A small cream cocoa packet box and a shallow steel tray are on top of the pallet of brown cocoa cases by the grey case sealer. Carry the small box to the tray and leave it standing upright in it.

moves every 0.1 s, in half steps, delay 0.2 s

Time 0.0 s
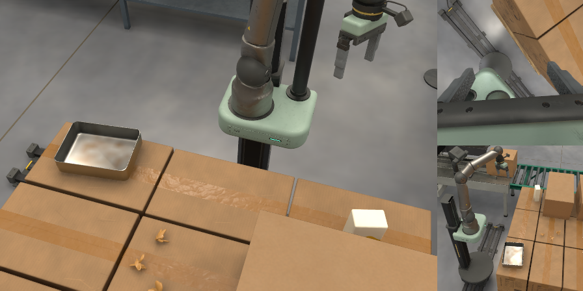C550 R579664447499599485425489434110e540638531

hold
R499502497499496502500
R500504491498492504500
R500508482498484508500
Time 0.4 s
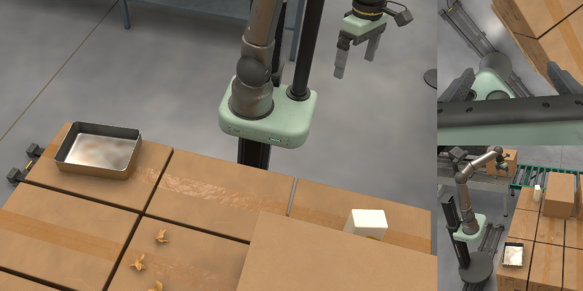C550 R579664447499599484426489434110e540638531

R498512470498472512500
R498518456498460517500
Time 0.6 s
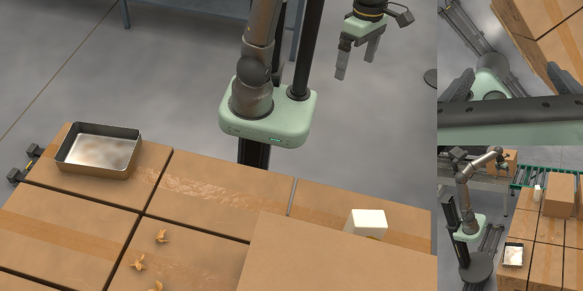C550 R579664446498599484429487431110e539638530

R499524447495452522500
R501526439494446524500
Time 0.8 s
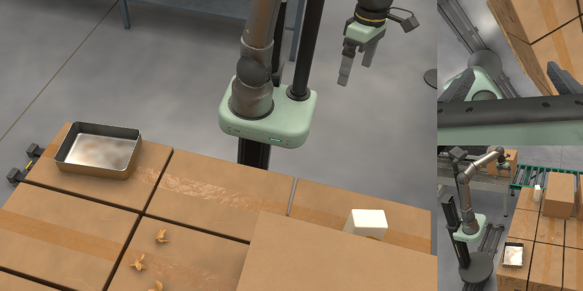C550 R578666442494598482439483423110e537638526

R503526436493444526500
R501528430493442526500
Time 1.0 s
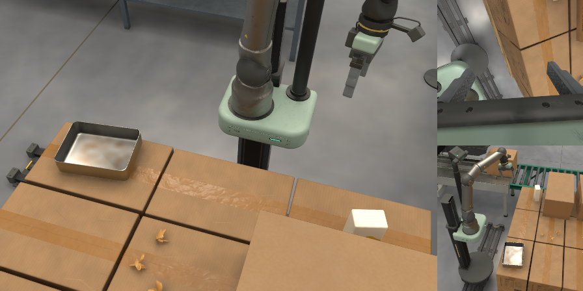C550 R578669436489597479457476413110e533639519

R500528432493442526500
R500528432493444526500
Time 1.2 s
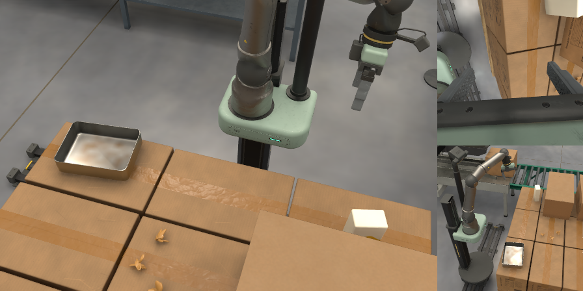C550 R578672428485595474480471406110e530640510

R502528433493444526500e487516452
R503528431493442526500
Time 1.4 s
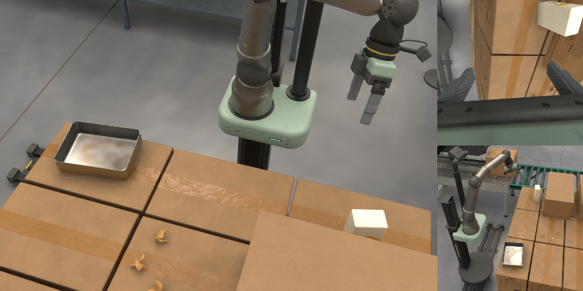C550 R578675421482593468504468405110e528641504

R501528430493442526500
R504528432493442526500
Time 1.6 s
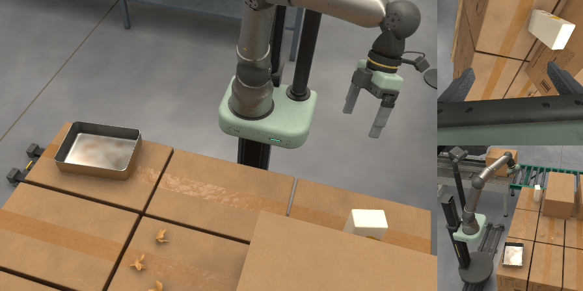C550 R579678413480590462528467410110e527643499

R504528432493444526500
R504526432493444526500e483520459
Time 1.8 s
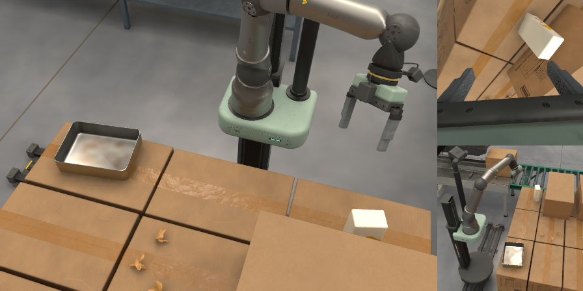C550 R579681405481587455550470419110e526645494

R506526433493442526500e479522459
R504528432493442526500
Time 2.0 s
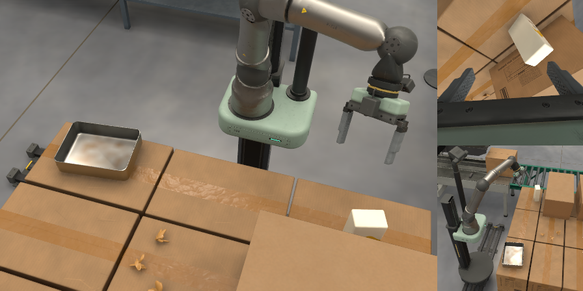C550 R579684398483584449569474433110e525647490

R505528435493442526500
R506526438494446524500
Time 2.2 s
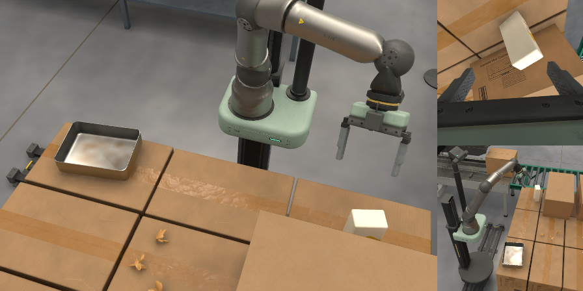C550 R580687390486581444585480451110e522649485

R505524444496454520500
R505520453496462516500
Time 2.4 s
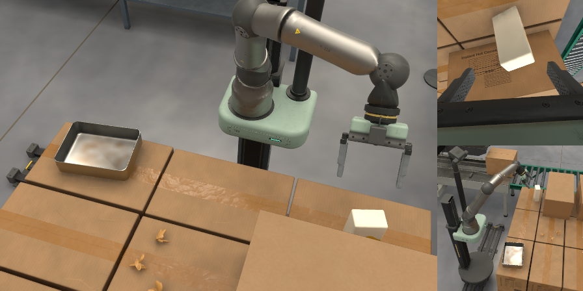C550 R581691383491579439595488471110e520652481

R504516463496472512500e488522471
R502510474498484508500e492518477
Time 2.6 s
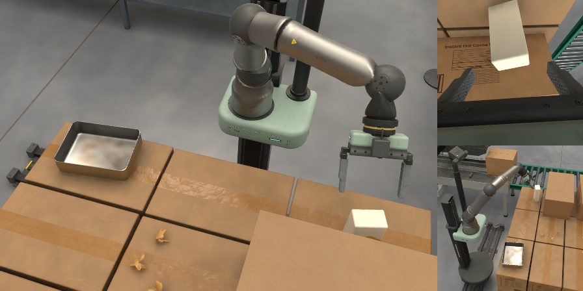C550 R581693377496578437599495487110e519655477

R500506482498494504500
R501504494
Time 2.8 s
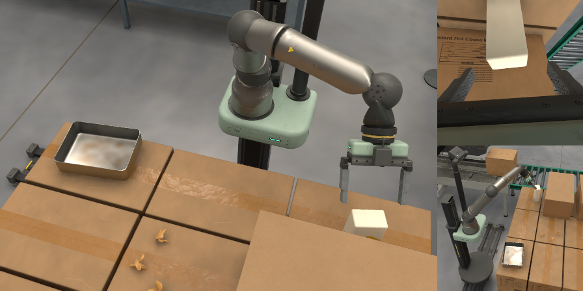C550 R581695373499577436600499497110e517657474

R498502499
hold
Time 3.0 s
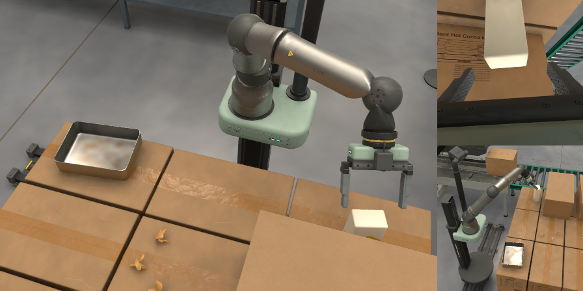C550 R582695372499577436600500498110e517658472

hold
R500502500
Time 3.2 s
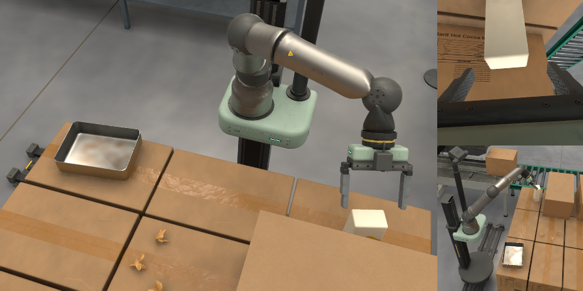C550 R582695372499577436600500498110e517658472

R500512496
R499524488
R499546481
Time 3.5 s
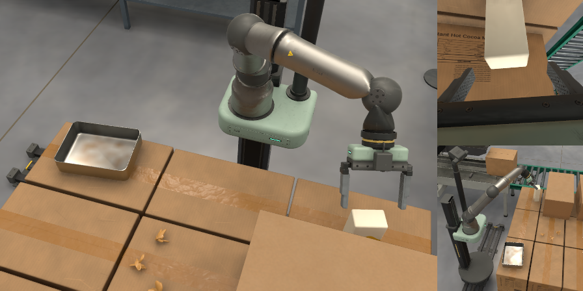C550 R581695372499577436600500498110e517658472

R498564474
R498566474e497526471
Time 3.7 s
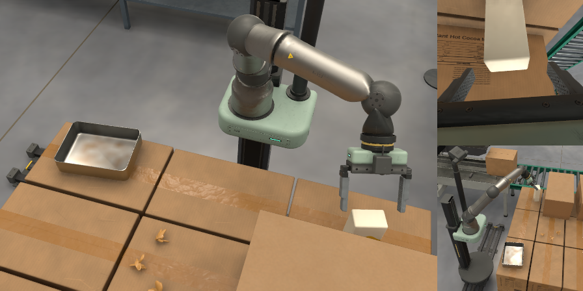C550 R581698371499577436600500498110e517659471

R499556477
R498538483
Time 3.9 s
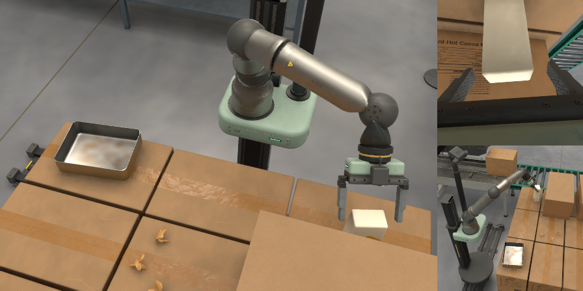C550 R581705368499577436600500498110e517661469

R498524490
R499510497
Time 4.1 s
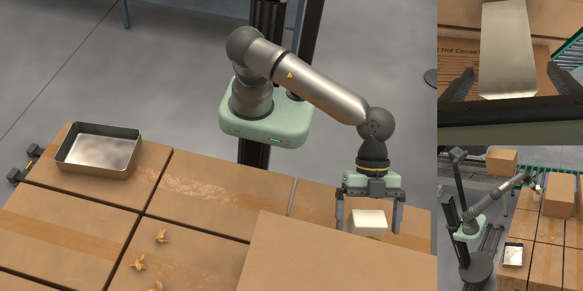C550 R581711365499577436600500498110e517664466

R500504500
hold
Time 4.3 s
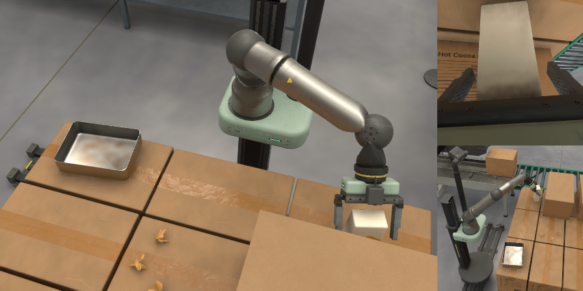C550 R581714364499577436600500498110e517665465

hold
R500500500502500501460
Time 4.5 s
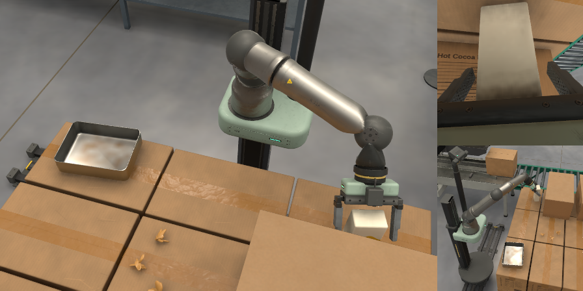C550 R581715364499576436600500498110e517665465

R500500500502500501460
R500500500500500500460
hold
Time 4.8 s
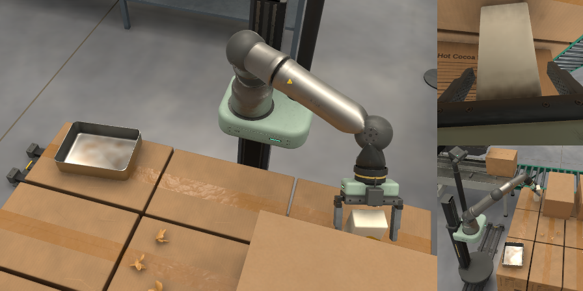C550 R581715364499577436600500498110e517665465

hold
hold
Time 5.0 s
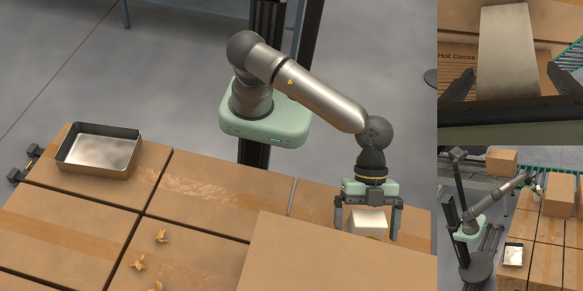C550 R581715364498577436600500498110e517665465

R500500500500500500466
hold
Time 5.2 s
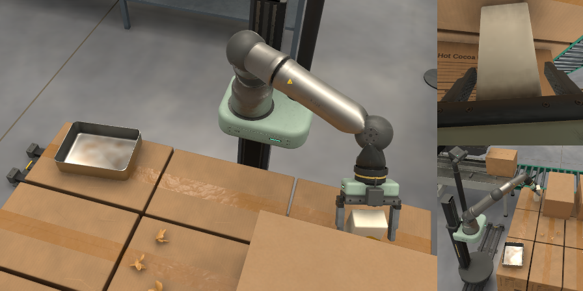C550 R581715364498577436600500498086e517665465

R500494500
R500486500
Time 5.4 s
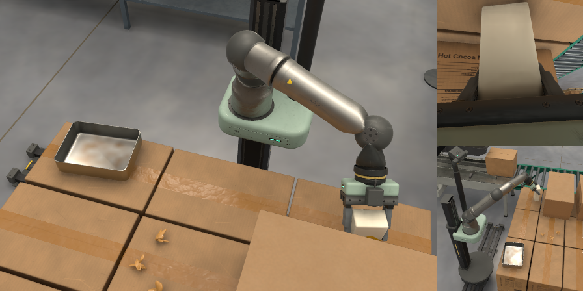C550 R581715364499577436600500498069e517665465

R500468500
R500446500
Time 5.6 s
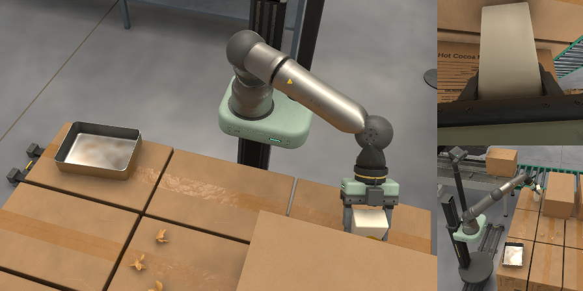C550 R581714364498577436600500498070e517665465

R502434501
R502430501e508496502
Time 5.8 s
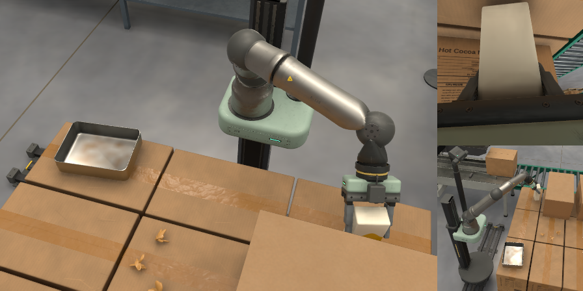C550 R581710364498577436600500498070e517665465

R500442500
R498462499
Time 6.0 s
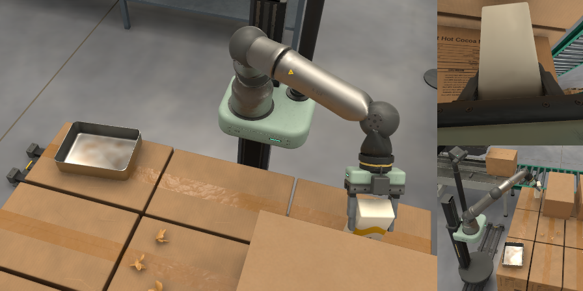C550 R581702364498577436600500498070e519663466

R502480501
R500492500
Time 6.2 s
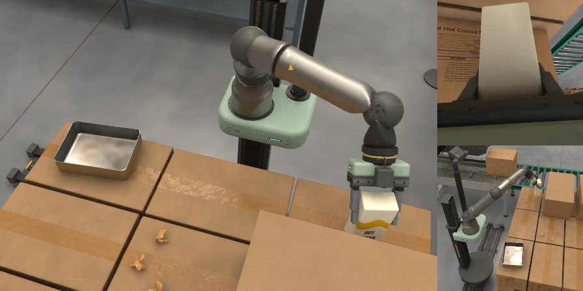C550 R581697364499577436600500498070e519663466

hold
hold
